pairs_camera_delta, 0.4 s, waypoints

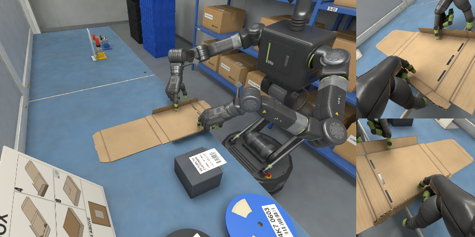R 17 -80 1003, 28 75 59, -44 65 -62, 57, tips 15 0 125, 14 102 124, 6 44 75, -10 40 66, -21 39 60. L 131 32 858, -8 62 78, 100 10 3, 45, tips 15 -6 125, 15 -89 126, 6 -44 71, -10 -41 63, -21 -40 57. Base. Camera 1386, 2 -78 -62

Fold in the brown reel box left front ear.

R: position x=+2 y=+4 z=+3 rotation rx=+1.0 ry=+0.1 rz=-0.9 grip=-4 thumb thumb_x=+0 thumb_y=+0 thumb_z=+0 index index_x=+0 index_y=-9 index_z=+2 middle middle_x=+0 middle_y=+1 middle_z=+0 ring ring_x=+0 ring_y=+0 ring_z=-1 little little_x=+0 little_y=+0 little_z=+0 | L: position x=+11 y=-21 z=+13 rotation rx=-3.6 ry=-13.8 rz=+9.3 grip=+7 thumb thumb_x=+0 thumb_y=+5 thumb_z=+0 index index_x=+0 index_y=-3 index_z=+0 middle middle_x=+0 middle_y=+0 middle_z=+3 ring ring_x=+0 ring_y=+0 ring_z=+2 little little_x=+0 little_y=+0 little_z=+2 | base forward=+0 left=+0 turn_left=+0.0
